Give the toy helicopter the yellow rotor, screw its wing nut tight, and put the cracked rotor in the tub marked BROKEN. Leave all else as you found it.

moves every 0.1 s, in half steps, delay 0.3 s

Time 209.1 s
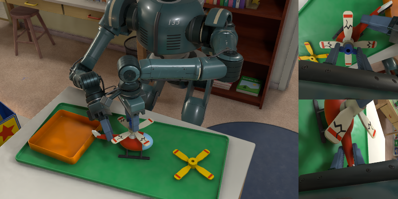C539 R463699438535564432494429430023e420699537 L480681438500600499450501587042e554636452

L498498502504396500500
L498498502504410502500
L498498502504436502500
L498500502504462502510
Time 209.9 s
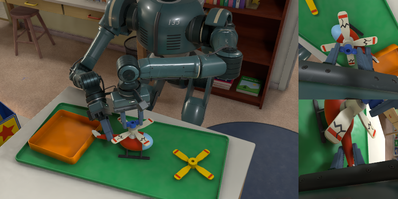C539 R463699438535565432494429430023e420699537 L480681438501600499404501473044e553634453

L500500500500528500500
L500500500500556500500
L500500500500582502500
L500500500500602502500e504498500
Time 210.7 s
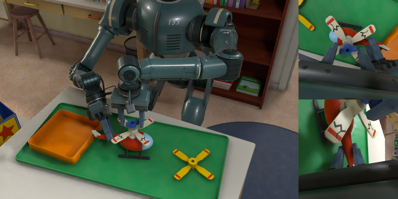C539 R463699438535564432494429430023e420699538 L480681438500600500404500527052e554634453

L500498498500612500500
L500500500498614500500
L500502500498612502500
L500500500500614502500
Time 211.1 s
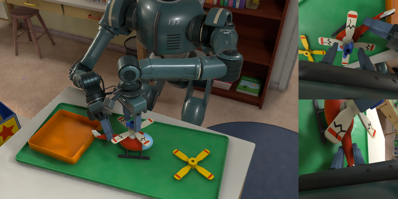C539 R463699438535564432494429430023e420699538 L480681438500600500455500589052e554636452

L500500500500614500500
L500500500498612500500
L500500500498604500500
L500500500500592500500
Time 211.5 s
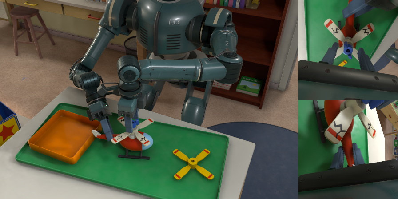C539 R463699438535564432494429430023e420699538 L480681438500600500536500593052e554637452

L500500500500564500500
L502500500500536500500
L502500500500516500500
hold
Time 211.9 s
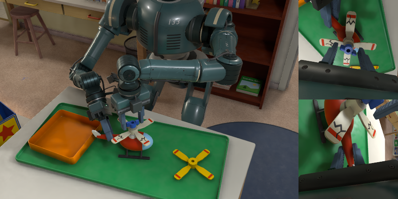C539 R463699438535564432494429430023e420699538 L480680438500600500590500543052e553638452

hold
L500502500500500500487
hold
L500500500
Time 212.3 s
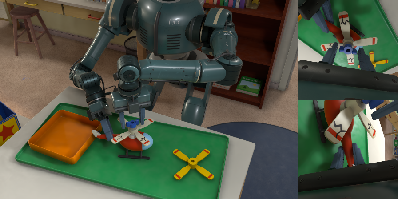C539 R463699438535564432494429430023e420699538 L480680438500600500596500527052e553638452

hold
L500500500500496500500
L500500500500472500500
L500498500502444500500
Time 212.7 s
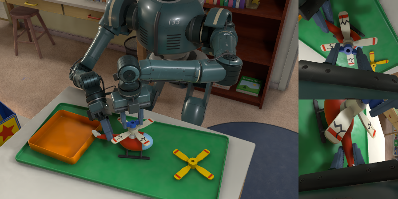C539 R463699438535564432494429430023e420699538 L480681438500600500596500527042e553638452

L500498500502416500500
L500498500500398500500e504486502
L500498500500388500500
L500498500502386500500
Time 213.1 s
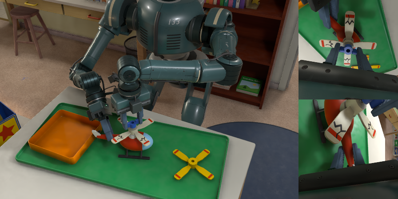C539 R463699438535565432494429429023e420699538 L480681438500600500585500552042e553638452

L500498500502386500500
L500498500502388500500
L500498502502386500500
L500498502502388500500
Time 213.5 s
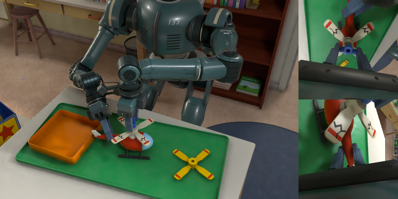C539 R463699438535565432494429429023e420699537 L480681438500600499521501598042e554636452

L500498502502386500500
L500498502504386500500
L500498502504388500500
L500498502504390500500
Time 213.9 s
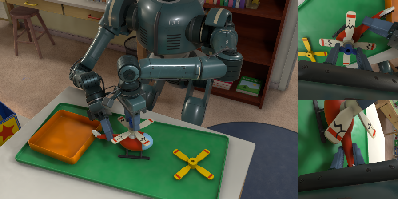C539 R463699438535564432494429430023e420699538 L480680438500600499442501581042e554635452

L498498502502394502500
L498498502502406502500
L498498502504436502500
L498498502504462502500
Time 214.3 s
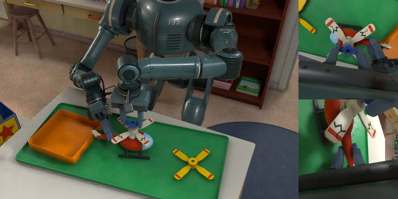C539 R463699438535565432494429430023e420699537 L480680438501600499401501513042e554634453

L498498502502484502500
hold
hold
hold
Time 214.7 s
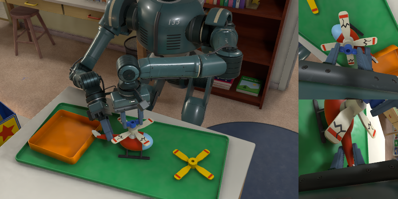C539 R463699438535564432494429430023e420699538 L480680438501600499404501471042e554633453

L498496500
L498492500
L500488502
R500500500 L500500500500500500500
L500502500500500502500
L500502500
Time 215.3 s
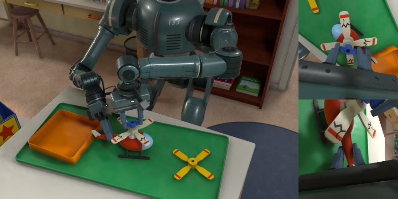C539 R463699438535564432494429430023e420699538 L480680438501600499404501471042e553633453

hold
hold
hold
L500500502502500502510
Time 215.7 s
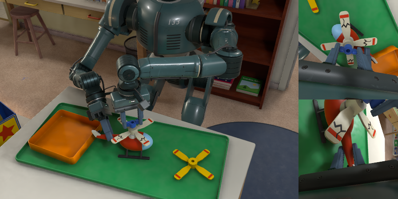C539 R463699438535564432494429430023e420699538 L480680438501600499404501471042e554633453

hold
hold
L500500500
L500500500500504500500
L500500500500526500500
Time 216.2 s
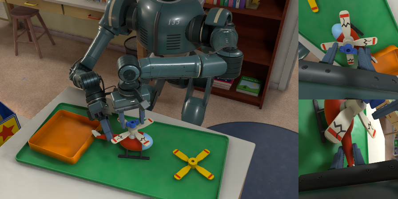C539 R463699438535564432494429430023e420699538 L480680438500600500404500471052e554633453

L500498502500552500500
L500498502500580500500
L500500500498600502500
L500502498498612502500
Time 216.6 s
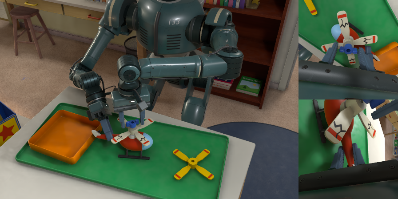C539 R463699438535564432494429430023e420699538 L480680438500600500401500484052e554633453

L502502500500614500500
L500500500500612500500
L500500500498612502500
L500500500498612502500
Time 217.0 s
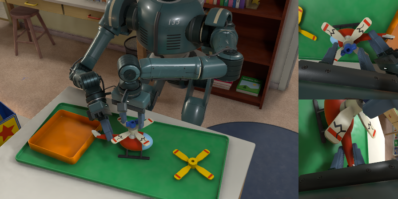C539 R463699438535564432494429430023e420699538 L480680438500600500416500554052e554635452

L500500500500614500500
L500500500500614500500
L500500500500614502500
L500500500498612502500
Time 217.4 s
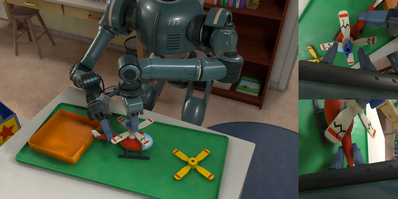C539 R463699438535564432494429430023e420699538 L480680438500600500483500598052e554636452

L500500500498612500500
L502500500500606500500
L500500500500594500500
L500500500500566502500e502496500
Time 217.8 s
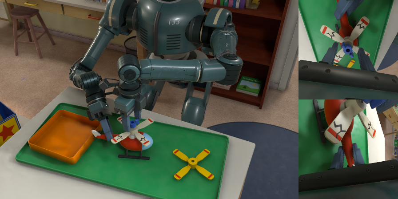C539 R463699438535564432494429430023e420699538 L480680438500600500561500579052e554638452

L500500502500540500500
L500500500500518500500
L500500500
hold
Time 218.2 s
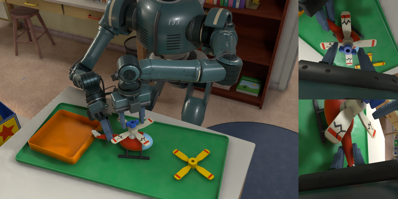C539 R463699438535564432494429430023e420699538 L480680438500600500595500532052e553638452

L500500500500500500487
L500500500
hold
hold
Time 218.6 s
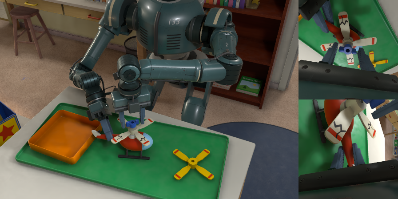C539 R463699438535564432494429430023e420699538 L480680438500600500596500527051e554638452

L502500500500496500500
L502500500500474500500
L502500500500448498500
L502500500500420498500
L500500500500398498500
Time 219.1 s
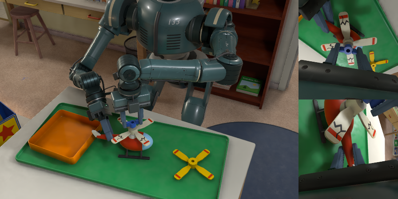C539 R463699438535564432494429430023e420699538 L480680438500600500596500528042e554638452

L502500500502388500500
L502500500502386500500
L502500502502388498500
L502500502502386498500
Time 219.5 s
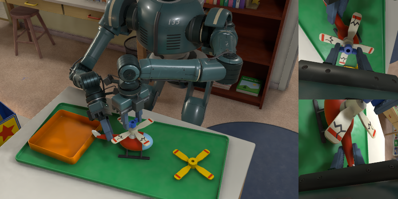C539 R463699438535564432494429430023e420699538 L480680438500600500568500573042e553637452

L502500502502386498500
L502500502502386498500
L502500502502388498500
L500500502502386498500
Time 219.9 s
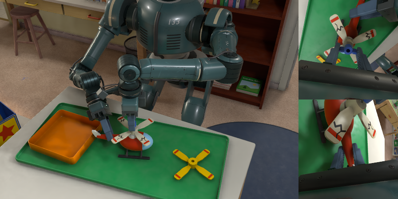C539 R463699438535564432494429430023e420699538 L480680438499600500492500600042e554637452

L500498502502384498500
L500498502502388498500e498488502
L500498502502396498500
L500498504502406500500
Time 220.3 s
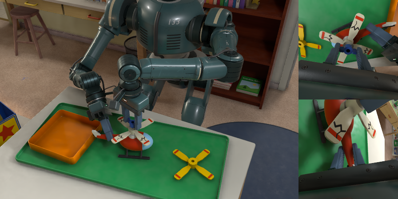C539 R463699438535564432494429430023e420699538 L480680438499600500421500561042e554636452

L500500504500434500500
L500500502500460500500
L500500502502482500500
L500500502502494500500
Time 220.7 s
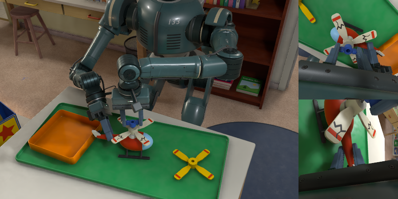C539 R463699438535564432494429430023e420699538 L480680438500600500401500489042e554634453

hold
hold
L498498502
L498494502
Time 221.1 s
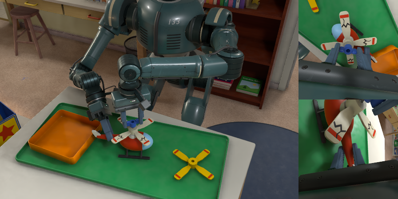C539 R463699438535564432494429430023e420699538 L480680438500600500404500471042e554634453

L500492502
L500490502
L500492502
hold
hold
